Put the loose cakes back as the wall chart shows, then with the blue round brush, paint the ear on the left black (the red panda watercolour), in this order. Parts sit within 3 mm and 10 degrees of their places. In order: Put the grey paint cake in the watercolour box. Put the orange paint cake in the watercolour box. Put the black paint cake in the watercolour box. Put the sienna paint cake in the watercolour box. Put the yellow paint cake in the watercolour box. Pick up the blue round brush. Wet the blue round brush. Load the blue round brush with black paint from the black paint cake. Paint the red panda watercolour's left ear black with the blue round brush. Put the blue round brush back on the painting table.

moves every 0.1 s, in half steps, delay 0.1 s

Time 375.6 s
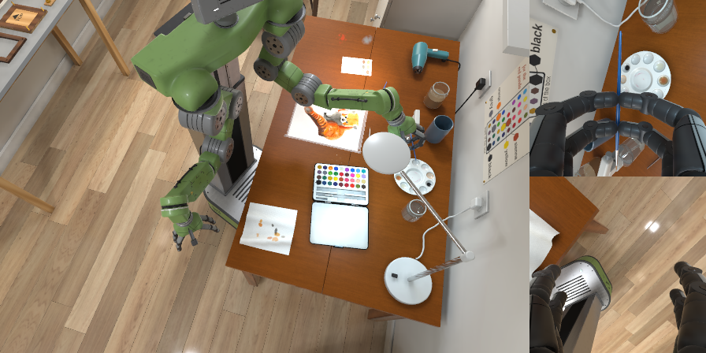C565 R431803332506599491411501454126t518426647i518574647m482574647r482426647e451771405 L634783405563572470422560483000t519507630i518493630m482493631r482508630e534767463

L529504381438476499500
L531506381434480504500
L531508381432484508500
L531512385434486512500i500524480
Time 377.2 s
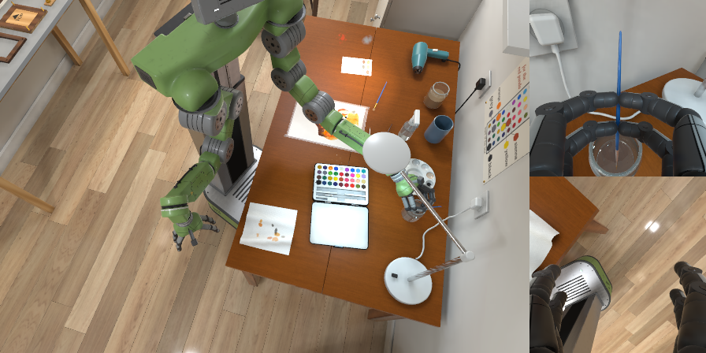C565 R431803332506599491411501454126t518426647i518574647m482574647r482426647e451771405 L643806358564537433428500431000t519507630i518493630m482493631r482508631e544774450

hold
hold
hold
L506474494
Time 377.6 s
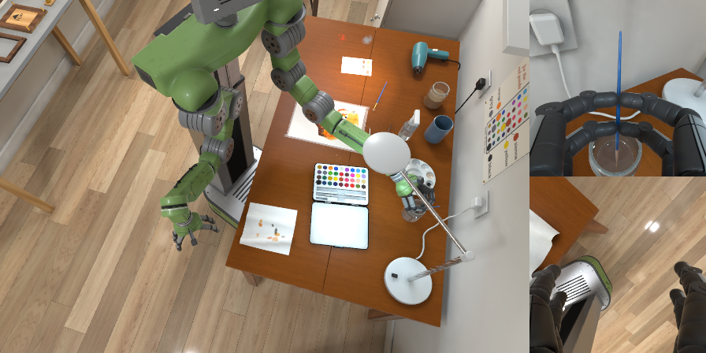C565 R431803332506599491411501454126t518426647i518574647m482574647r482426647e451771405 L643806358564537433428500431000t519507630i518493630m482493631r482508631e544774450

L514448488
L518426482
L516418482
L510420488
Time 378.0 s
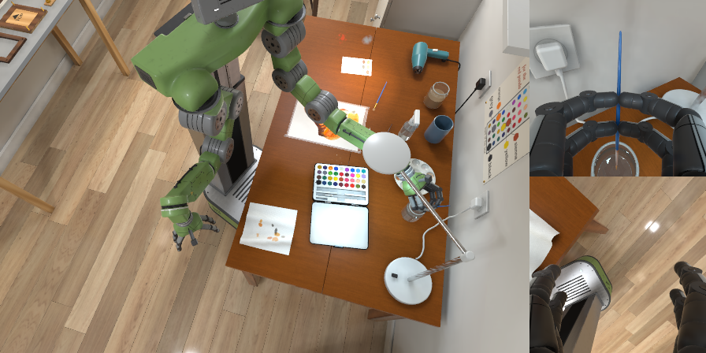C565 R431803332506599491411501454126t518426647i518574647m482574647r482426647e451771405 L647792354564537433428500431000t519507630i518493630m482493631r482508631e548768446

L504436498
L500462502
L500484502
hold
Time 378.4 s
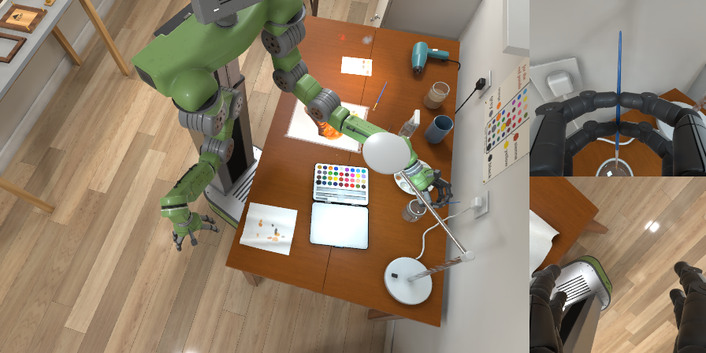C565 R431803332506599491411501454126t518426647i518574647m482574647r482426647e451771405 L647783354564537433428500431000t519507630i518493630m482493631r482508631e549765446

hold
hold
B493500500
B480501500
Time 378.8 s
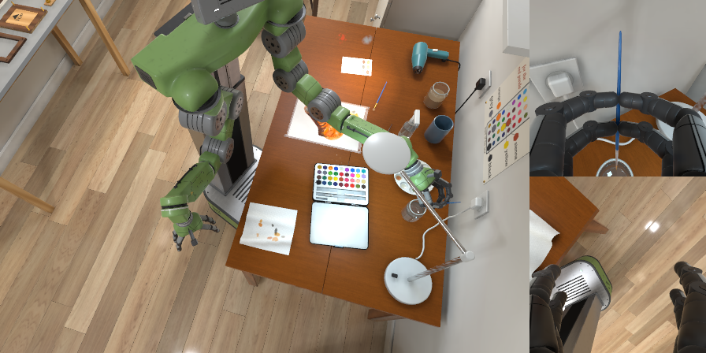C565 R431803332506599491411501454126t518426647i518574647m482574647r482426647e450771405 L647784354564538433428500431000t519507630i518493630m482493631r482508631e548765446

B466501499
B455501499
B446502499
B441502499
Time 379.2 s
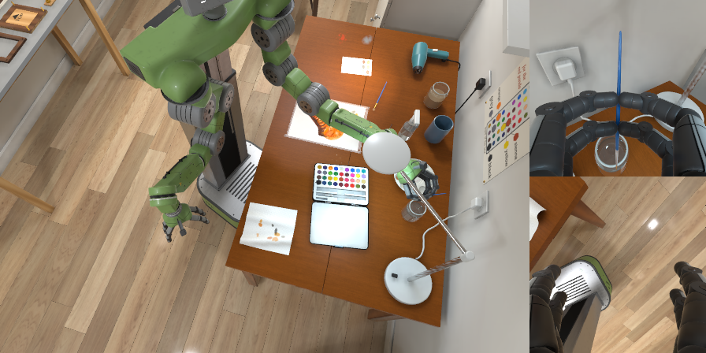C565 R416803345506599491411501454126t518426647i518574647m482574647r482426647e436771418 L632783366564537433427500431000t519507630i518493630m482493631r482508631e533766458

Lt500486490i500524479r500476482 B439502499
B441502499
B447502499
B456502499
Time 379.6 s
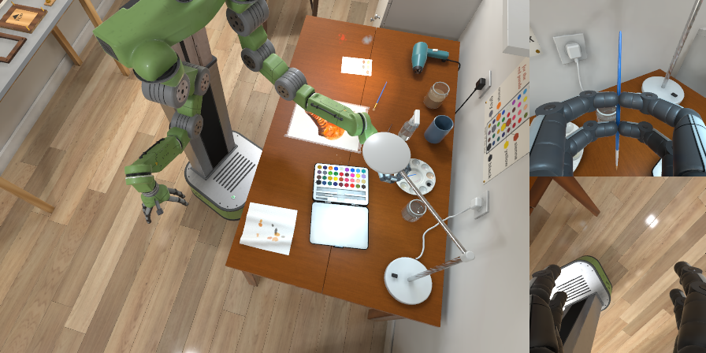C565 R396803361506599491411501454126t518426647i518574647m482574647r482426647e416771434 L612783382564537432427500431000t519507630i518493630m482493631r482508631e514765474

B467501500
B480500500
hold
hold
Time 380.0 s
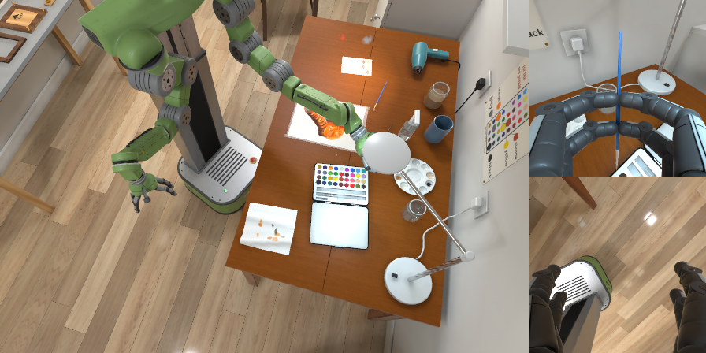C565 R388803368506599490411501455126t518426647i518574647m482574647r482426647e408771440 L604782388564537432427500431000t519507630i518493630m482493631r482508631e507765480

hold
hold
hold
hold
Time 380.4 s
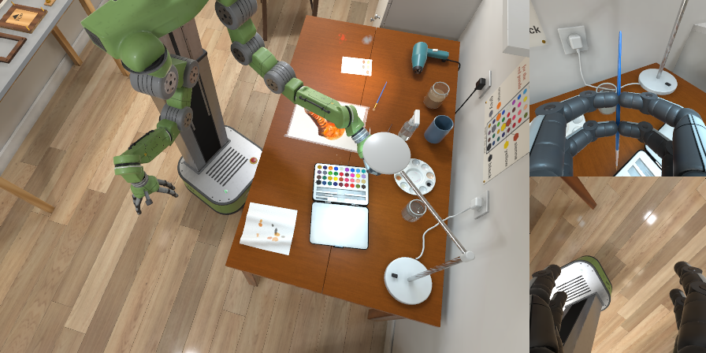C565 R389803367506599491411501454126t518426647i518574647m482574647r482426647e409771440 L605784387563537432427500431000t519507630i518493630m482493631r482508631e507765480

hold
hold
hold
hold
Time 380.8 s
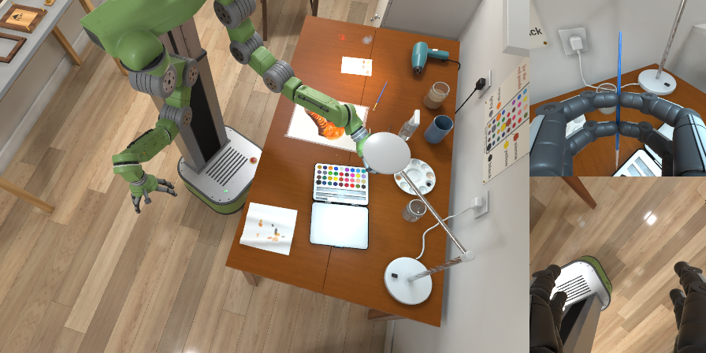C565 R389803367506599491411501454126t518426647i518574647m482574647r482426647e409771440 L605783387563537432427500431000t519507630i518493630m482493631r482508631e507765480

L464492501504504502500
L426488502506508506500
L396496498510510510500
L380510497512512512500
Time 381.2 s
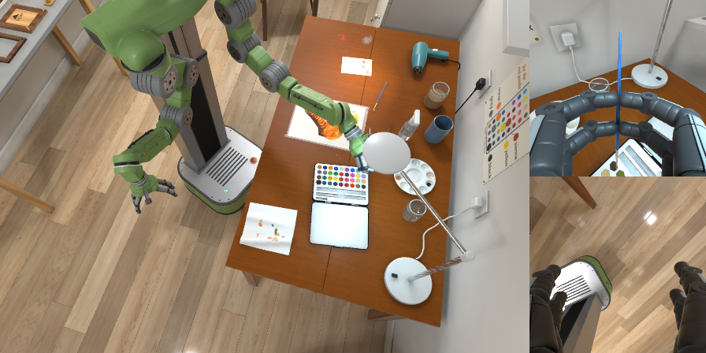C565 R389803367506599491411501455126t518426647i518574647m482574647r482426647e409771440 L591783387559543431424500435000t519507630i518493630m482493631r482508631e499767483

L376528495514512512500
L380544495514512510500
L394566494512512508500
L412586496510510508500
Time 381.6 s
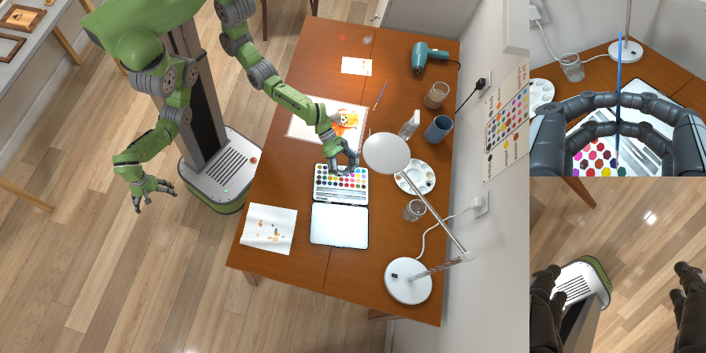C565 R389803367506599491411501455126t518426647i518574647m482574647r482426647e409771440 L566792386550553432419501442000t519507630i518493630m482493631r482508631e488771488

L438594499506506506500
L464590501502504504500
L482572502
L494548502
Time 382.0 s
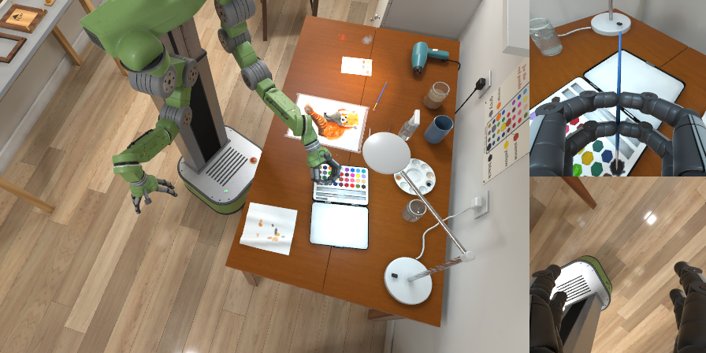C565 R389803367506599491411501454126t518426647i518574647m482574647r482426647e409771440 L557811385546557432417500444000t519507630i518493630m482493631r482508631e484776491

L498524502
L498508502
hold
Li500524478
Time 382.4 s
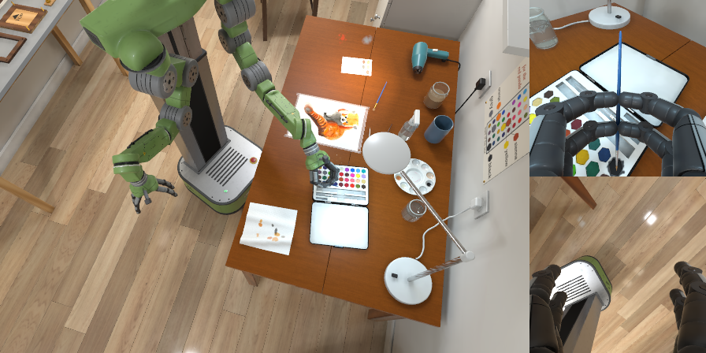C565 R389803367506599491411501455126t518426647i518574647m482574647r482426647e409771440 L556814385546557432417500444000t519507630i518493630m482493630r482508631e484777491

hold
hold
L498510506500500500500
L498516506
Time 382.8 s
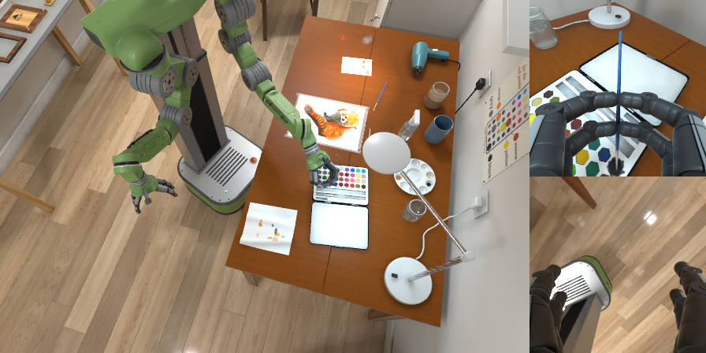C565 R389803367506599491411501454126t518426647i518574647m482574647r482426647e409771440 L556814385546557432417500445000t519507630i518493630m482493630r482508630e484777491

L498520506
L498522508
L498522508
hold
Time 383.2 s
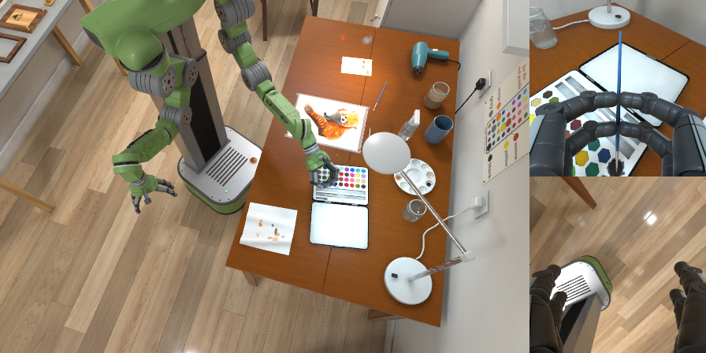C565 R388803367506599491411501455126t518426647i518574647m482574647r482426647e409771440 L557815385546557432417500444000t519507630i518493630m482493630r482509630e484777491

hold
hold
hold
L500512502
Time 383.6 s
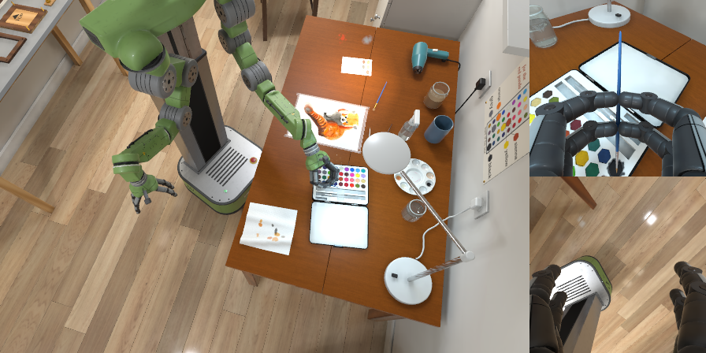C565 R388803367506599491411501455126t518426647i518574647m482574647r482426647e409771440 L557815385545557432417500444000t519507630i518493630m482493630r482509630e484777491

L502506500i501524477m501524483r501476483
L504504506
L502502512
L496504512
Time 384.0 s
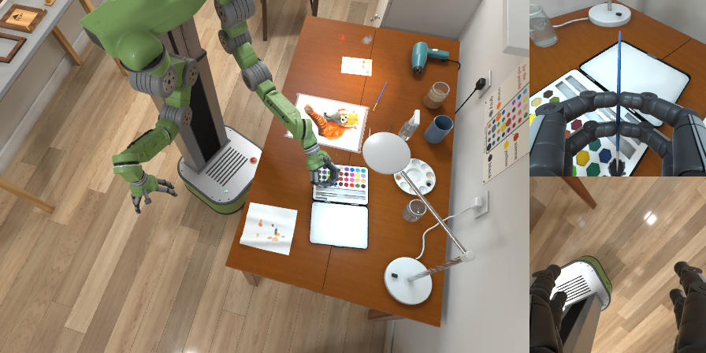C565 R389803367506599491411501454126t518426647i518574647m482574647r482426647e409771440 L557815386545558432417500444000t519507630i518493630m482493630r482509630e484776491

L490506508
L488506502
L492506494
L502506494
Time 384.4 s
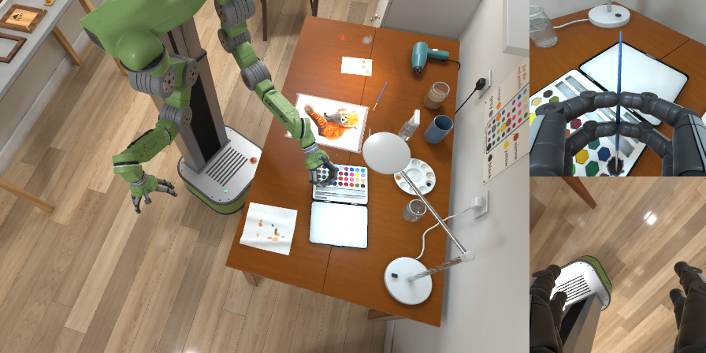C565 R389803367506599491411501454126t518426647i518574647m482574647r482426647e409771440 L556815386545557432417500445000t519507630i518493630m482493630r482508630e483777491

L510506498
L510504506
L504504512
L496506512
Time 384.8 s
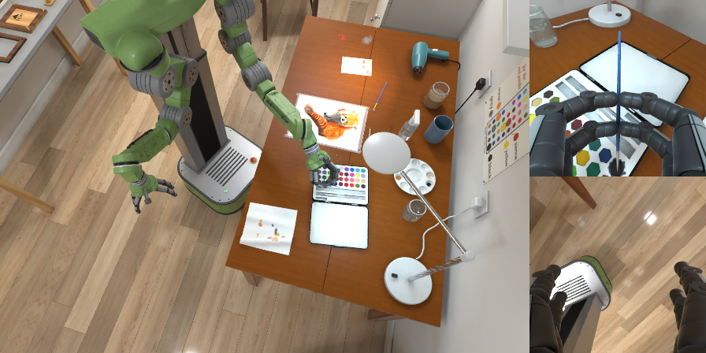C565 R388803367506599491411501455126t518426647i518574647m482574647r482426647e409771440 L557815386545558432417500444000t519507630i518493630m482493630r482509630e484776491

L490506508
L490506502
L494506494
L502506494
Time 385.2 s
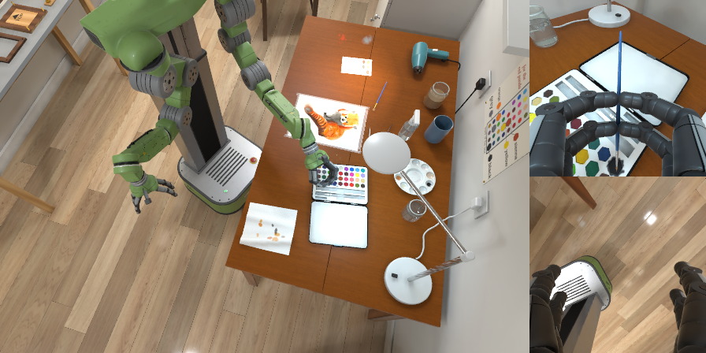C565 R389803367506599491411501454126t518426647i518574647m482574647r482426647e409771440 L556815386545557432417500445000t519507630i518493630m482493630r482508630e483777491

L508504498
L508504504
L506504510
L498504512i501525476m501523483r501476484
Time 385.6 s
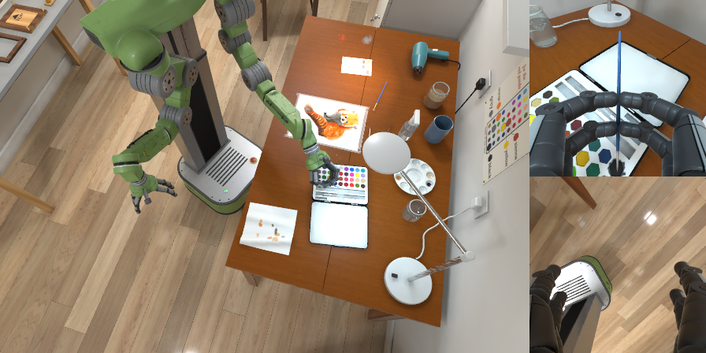C565 R388803367506599491411501455126t518426647i518574647m482574647r482426647e409771440 L557815386545558432417500444000t519507630i518493630m482493630r482509630e484776491

L490506510
L490506502
L494506494
L502506492
